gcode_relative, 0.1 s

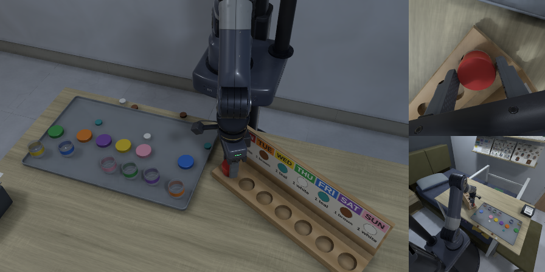R 492 138 54, 0 0 -100, -85 -53 -1, 50. Base. Camera 1118 302 871, -63 -24 -74, -34 94 -1

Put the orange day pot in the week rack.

G91 G1 X1.4 Y-1.6 Z13.2
